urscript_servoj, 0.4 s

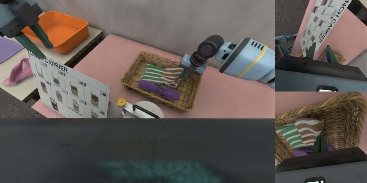R joints 89 48 -79 94 79 -76 71, 528 -247 872, 8 17 -98, -43 -88 -19, 3. L joints 135 57 -92 114 -70 102 -41, 417 276 1142, 0 1 -100, 99 -16 0, 35. Torso joints 456. Base. Head 0 60. Camera 150 0 1355, 50 0 -87, 0 -100 0
servoj([1.5479, 0.8360, -1.3802, 1.6436, 1.3750, -1.3184, 1.2338]) # right
rq_move(248) # right
servoj([2.3629, 0.9940, -1.6131, 1.9823, -1.2293, 1.7726, -0.7121]) # left
rq_move(175) # left
set_torso([0.456])
set_base([0.000, 0.000, 0.0000])
set_head([0.0015, 1.0483])

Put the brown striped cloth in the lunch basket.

servoj([1.5361, 0.8434, -1.4037, 1.6386, 1.3445, -1.3420, 1.2337]) # right
rq_move(247) # right
set_base([0.000, 0.000, -0.0001])
